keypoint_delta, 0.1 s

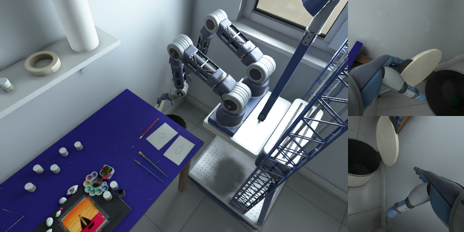R 113 1189 1186, 7 100 1, -99 7 -9, 81, tips 13 -11 103, 23 123 79, 4 129 86, -15 122 82. L -21 1189 974, 0 100 0, 94 0 -33, 81, tips 13 11 103, 17 -89 104, 3 -89 105, -10 -90 102. Camera 1796, 2 81 59, 100 -3 0

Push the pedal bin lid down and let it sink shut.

Rt500500500i500501499m500501499r500500500 L531504489499501500499501500t500500500i501500500m500500500r500500500
